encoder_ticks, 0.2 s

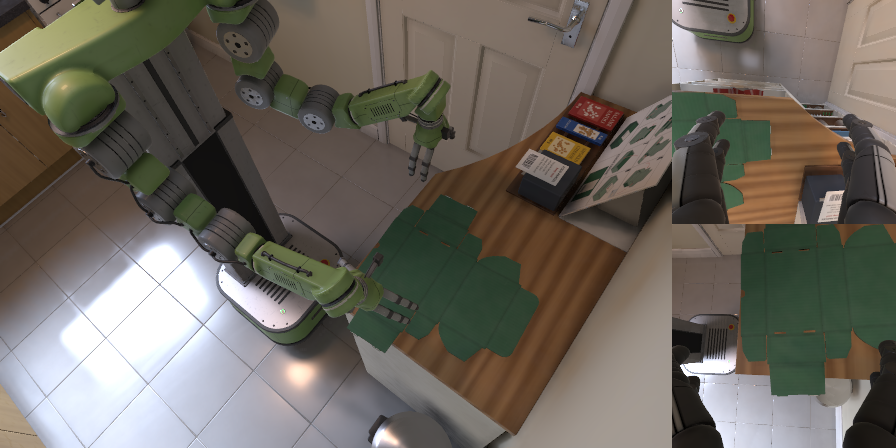R joints -7 19 45 43 77 -134 62, 587 -29 931, -7 43 -90, 100 5 -5, 126, tips 18 -100 127, 18 101 129, -18 101 129, -18 -101 129. L joints 20 -8 65 62 101 160 -1, 476 371 945, -1 12 -99, -6 99 12, 126, tips 18 74 147, 18 -74 147, -18 -74 147, -18 74 147. Torso joints 721. Base. Camera 903 -319 1962, -42 31 -85, 76 64 -14
1974,2262,2562,2533,2920,524,2748,126,18,-100,127,18,101,129,-18,101,129,-18,-101,129,2272,1955,2789,2756,3201,3874,2041,126,18,74,147,18,-74,147,-18,-74,147,-18,74,147,721,0,0,2048

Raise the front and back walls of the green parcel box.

1973,2269,2561,2529,2911,507,2747,126,18,-101,127,18,102,129,-18,102,129,-18,-102,129,2272,1956,2788,2756,3201,3874,2041,126,18,74,147,18,-74,147,-18,-74,147,-18,74,147,721,0,0,2048
